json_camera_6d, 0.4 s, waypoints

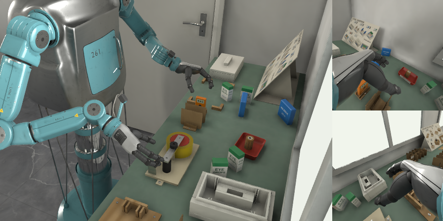R -34 126 986, 79 38 49, 24 54 -81, 80, tips 15 -1 124, 24 94 125, 7 94 126. L 148 -98 1326, 37 89 -28, -88 25 -40, 79, tips 15 0 125, 21 -94 126, 4 -94 126. Base. Camera 846, 2 -83 -56
{"right": {"position": [-0.034, 0.126, 0.986], "rotation": [0.572, -0.750, -0.332, 0.238, 0.538, -0.808], "gripper": 0.080, "thumb": [0.015, -0.001, 0.124], "index": [0.024, 0.094, 0.125], "middle": [0.007, 0.094, 0.126]}, "left": {"position": [0.148, -0.098, 1.326], "rotation": [0.283, -0.394, -0.875, -0.884, 0.247, -0.397], "gripper": 0.079, "thumb": [0.015, 0.000, 0.125], "index": [0.021, -0.094, 0.126], "middle": [0.004, -0.094, 0.126]}, "base": [0.000, 0.000, 0.000]}

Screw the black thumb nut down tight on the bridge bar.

{"done": true}
